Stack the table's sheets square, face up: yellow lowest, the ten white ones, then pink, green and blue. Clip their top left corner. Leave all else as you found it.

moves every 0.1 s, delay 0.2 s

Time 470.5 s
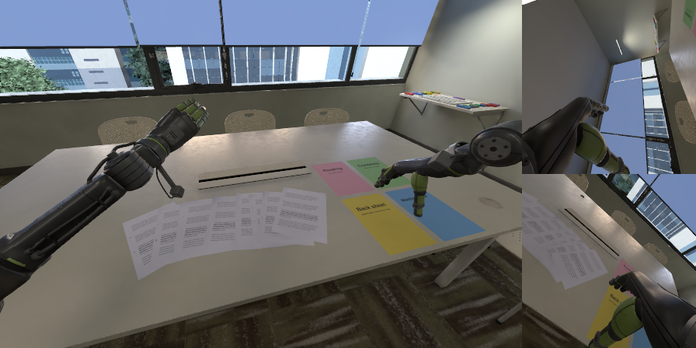C534 R586583344499600499470500595096t515488623i521606624m504606625r487607622l472604602e622529251 L437559383475533591431559459096t515512623i521394624m504394625r487393622l472396602e388579268 E483534

L407562464475468473500e480509469
L419556456478468476500e482506469
L429550451481469479500e485506471
L440543449483472482500e487503473
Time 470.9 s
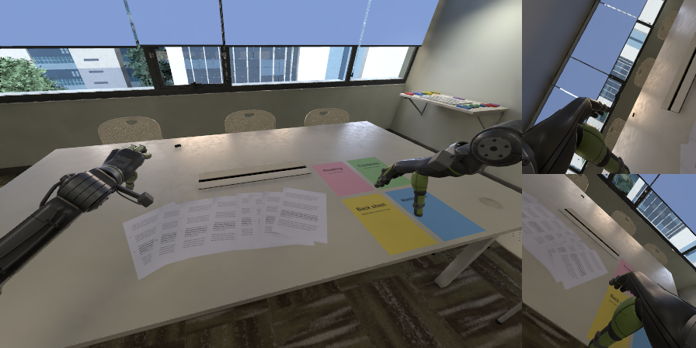C534 R586583344499600499470500595096t515488623i521606624m504606625r487607622l472604602e622529251 L393590370464578551491552415096t515512623i521394624m504394625r487393622l472396602e379583254 E483534

L449537448485473485500e488500475
L458529450487476487500
L466523455489479489500
L473518460490481491500
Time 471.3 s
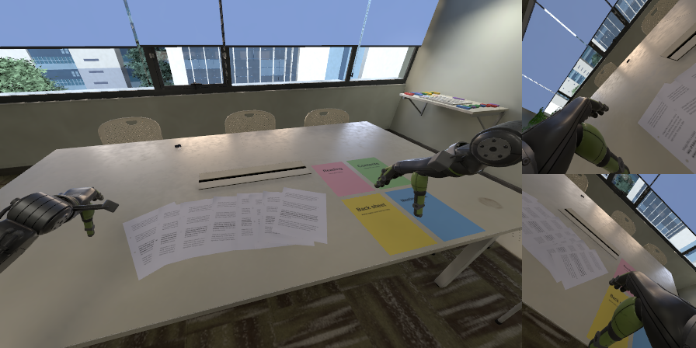C534 R586583344499600499470500595096t515488623i521606624m504606625r487607622l472604602e622529251 L369610346474595516539526412096t515512623i521394624m504394625r487393622l472396602e373584242 E483534

L479513466491485493500
L485509473493488495500
L490506480496491497500
L494503487497495499500
